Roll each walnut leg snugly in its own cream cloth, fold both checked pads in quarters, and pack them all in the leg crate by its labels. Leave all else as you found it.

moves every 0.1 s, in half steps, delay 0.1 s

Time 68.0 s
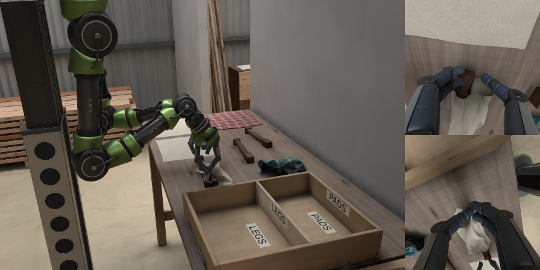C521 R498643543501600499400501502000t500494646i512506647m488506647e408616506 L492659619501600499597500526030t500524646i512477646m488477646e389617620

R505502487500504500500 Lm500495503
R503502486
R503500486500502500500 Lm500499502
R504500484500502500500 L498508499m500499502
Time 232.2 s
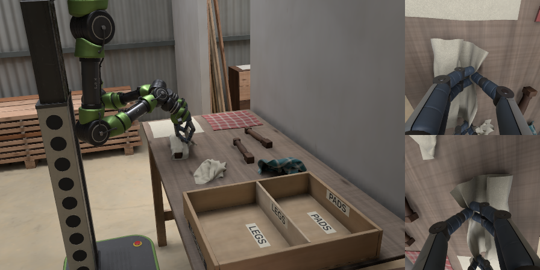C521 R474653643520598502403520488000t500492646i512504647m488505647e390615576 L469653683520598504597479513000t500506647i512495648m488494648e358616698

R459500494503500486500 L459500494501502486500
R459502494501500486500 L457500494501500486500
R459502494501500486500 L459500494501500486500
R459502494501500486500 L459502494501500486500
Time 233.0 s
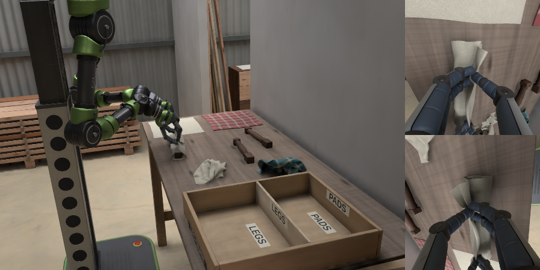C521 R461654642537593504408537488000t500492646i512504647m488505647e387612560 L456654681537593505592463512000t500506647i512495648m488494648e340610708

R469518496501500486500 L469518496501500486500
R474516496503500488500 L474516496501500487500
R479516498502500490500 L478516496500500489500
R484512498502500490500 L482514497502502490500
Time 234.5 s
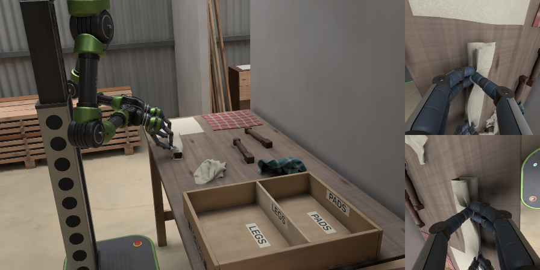C521 R454659641549587506414550489000t500492645i512504647m488505647e393609552 L449659680549587507586450510000t500506646i512494647m488493647e333605718

Rt500486500i500515500m500514500 Lt500515500i500486500m500486500
Rt500492500 Lt500509500m500491500
Rt500497500m500504500 Li500496500
hold
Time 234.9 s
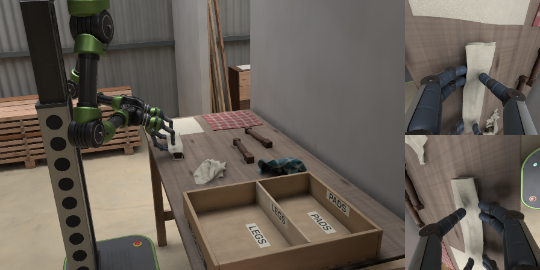C521 R454659641549587506414550489023t500479645i512519646m488519646e393609552 L449659680549587507586450510023t500521645i512481647m488481647e333605718

hold
hold
hold
hold
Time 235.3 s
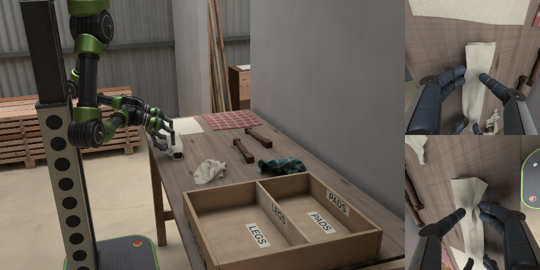C521 R454659641549587506414550489024t500479645i512520646m488520646e393609552 L449659680549587507586450510024t500521645i512480647m488480646e333605718

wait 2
R498504499499500502500 L498502499
R496506499 L498506499499498502500
R494508500500500506500 L496508499500498506500
R491508501499500508500 L495508496499500508500
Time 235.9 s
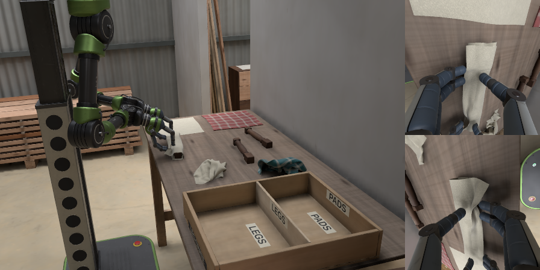C521 R453659641549587505414549489024t500479645i512520646m488520646e393609552 L448660680549587507586451511024t500521645i512480647m488480646e333605718

R489506500499500513500 L491506496500500511500
R486504499499500514500 L486504497499500514500
R484502498498500516500 L482502497498500516500
R482500497498500516500 L481502499498500516500
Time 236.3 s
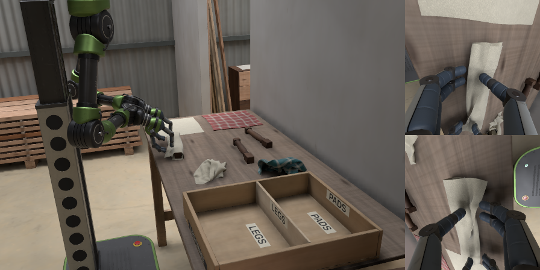C521 R451661641542590505410543489024t500479645i512520646m488520646e392609553 L447661679543590506589457511024t500521645i512480647m488480646e334606718

R482502497498500516500 L481504499498500516500
R484502498498500516500 L484504498498500516500
R486504499498500516500 L486504497498500516500
R487504499498500516500 L486504499498500516500
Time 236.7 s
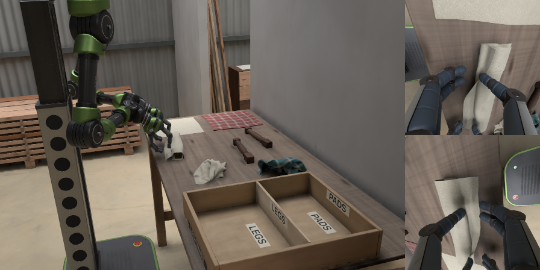C521 R448661640534594504407534488024t500479645i512520646m488520646e392610553 L444662679534594505593466512024t500521645i512480647m488480646e334606717

R487506499498500516500 L486504499498500516500
R486504499498500516500 L486504499498500516500
R486504499500500517500 L486504497498500516500
R486504499500500517500 L486506497498500516500
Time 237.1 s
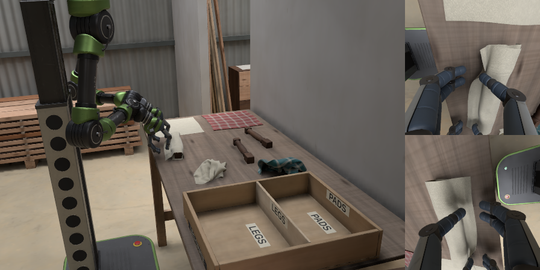C521 R446662640524597502404525488024t500479645i512520646m488520646e390610554 L441663679525597504596475512024t500521645i512480647m488480646e334606715

R484504498498500516500 L484506496498500516500
R484504498498500516500 L484504498498500516500
R482498497499500514500 L482496497498500516500
R482492497499500514500 L481490499499500514500
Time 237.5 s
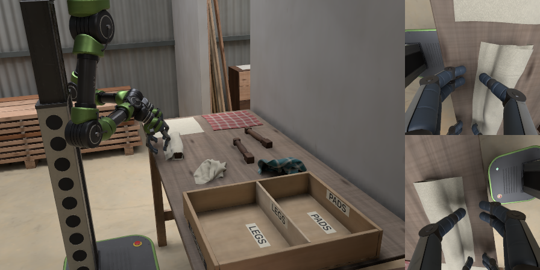C521 R443663640515599502402515488024t500479645i512520646m488520646e389610555 L438663678516599503598484512024t500521645i512480647m488480646e335607714

R482484497497500512500 L482484497499500513500
R482482497498500510500 L484480498498500510500
R486482497499500508500 L486482497499500508500
R490486498 L490486498
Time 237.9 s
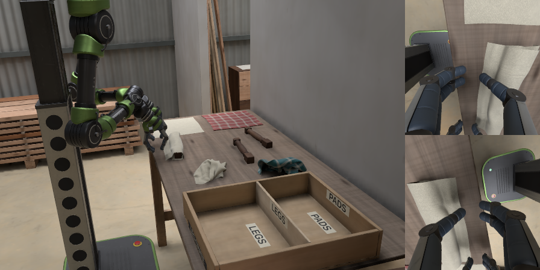C521 R440661639508600501401508488024t500479645i512520646m488520646e389610556 L435661678509600502599491513024t500521645i512480647m488480646e336608713

R494490500 L492490499
hold
R498498499 L498498499
hold
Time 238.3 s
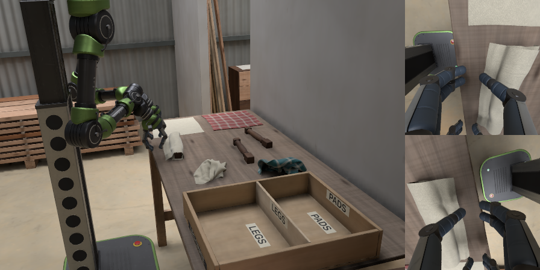C521 R439659639507600501401507488024t500479645i512520646m488520646e389610556 L434659678507600502599493513024t500521645i512480647m488480646e336607713

hold
L500500500
hold
R500500500
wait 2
R504492500t500491500i500508500m500509500 L500498500t500506500i500494500m500494500
R508482501500498500500t500489500i500511500m500511500 L500496500
R514466501 L502492501500498500500
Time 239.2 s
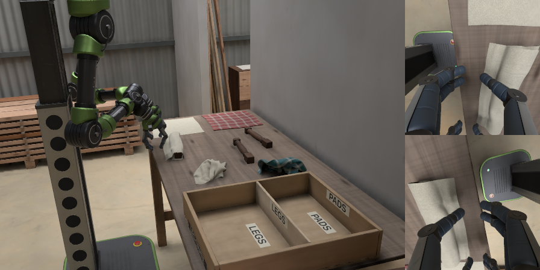C521 R440659639507600500401507487032t500475646i512524647m488524646e389610556 L434659678507600502599493513029t500524645i512478647m488477647e336608713

R519456501501496498500m500505500 L501490503
R529454503501494496500 L501488503
R539456505 L501486503500498500500
R553460508500494496500 L503482503500496500500
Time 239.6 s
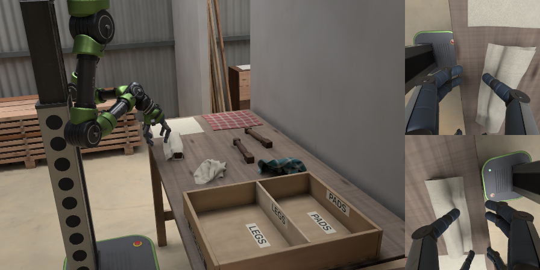C521 R443652640508600501401508485045t500468645i512531647m488530646e388611558 L435658678507600502599493514036t500527645i512474647m488474647e336608713

R567464510 L504480506
R581468513499494497500 L504480506500496500500
R591472515501494496500 L504482506500494500500
R599474516501494496500 L505482509
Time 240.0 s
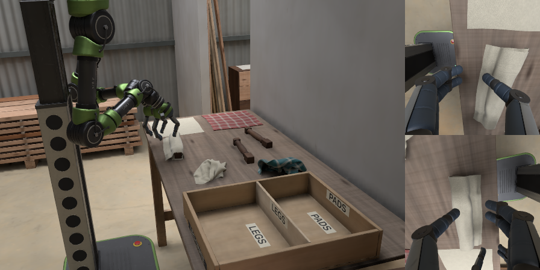C521 R455646642509600501402509482046t500468645i512531647m488530646e387613566 L435655679507600502599493516036t500527645i512474647m488474647e336608712

R605476516501494496500 L505482509499496502500
R611480519501494496500 L503482510499496502500
R613482519500494496500 L503482508499496502500
R615486520500494496500 L503484510499496502500
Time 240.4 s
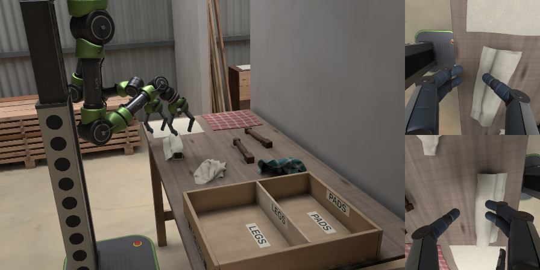C521 R473642645510599502403510478046t500468645i512531647m488530646e392616579 L436652681506600502598493518036t500527645i512474647m488474647e337608710

R615488520 L504484510
R613490519501496496500 L504484512501498503500
R610492520501494496500 L504484512501496503500
R607496519501494496500 L504484512499496504500
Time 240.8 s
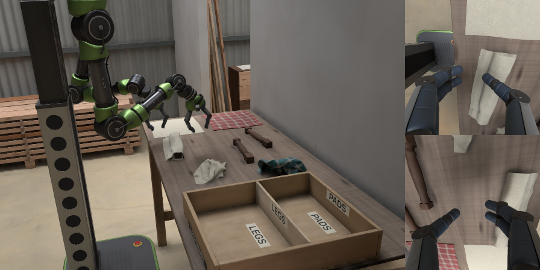C521 R492641648512599503404512476046t500468645i512531647m488530646e404617591 L437649683505600502598495520036t500527645i512474647m488474647e337609708

R602498519501494496500 L503484514499496504500
R602502519501494498500 L502484516
R600504520 L502486516501496503500
R600506520501496498500 L502486516
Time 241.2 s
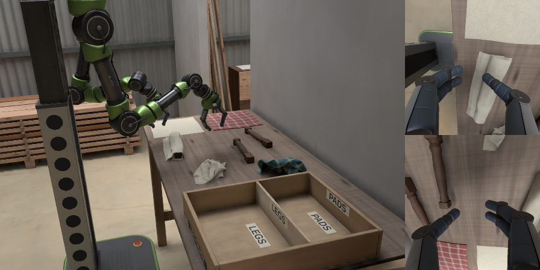C521 R510641652512599503405513472046t500468645i512531647m488530646e416615599 L438647685503600501597497522036t500527645i512474647m488474647e338610706

R600508520501494498500 L502486516499496502500
R601510521501494498500 L501486518
R600512520501494498500 L503488519499496502500
R591514519 L503490519
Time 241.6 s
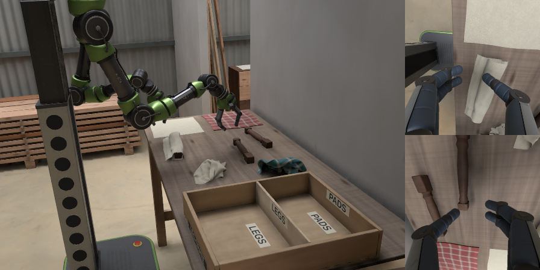C521 R527643656512599504406513469046t500468645i512531647m488530646e429611605 L438645688502600501597498524036t500527645i512474647m488474647e339610703

R581514517501496498500 L502490516501498503500
R569514515 L501492513501498503500
R558512512501496498500 L500492511499498502500
R544510509 L499494508499498502500
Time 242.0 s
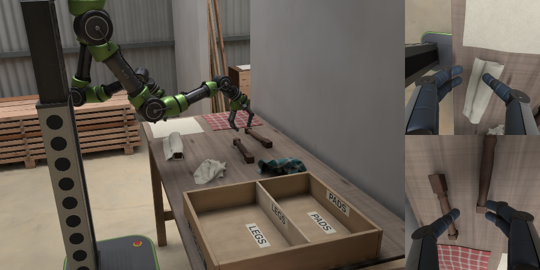C521 R541646659512599504406513467046t500468645i512531647m488530646e441605610 L439643691501600501597499526036t500527645i512474647m488474647e340611701

R532506506 L500496506
L499498504
R508500501
hold
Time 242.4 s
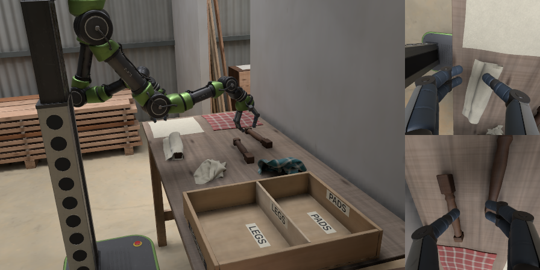C521 R546647660513599504407513466046t500468645i512531647m488530646e446602612 L439643692500600501596500526036t500527645i512474647m488474647e340611700

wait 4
R496498499
hold
hold
hold
R498498499
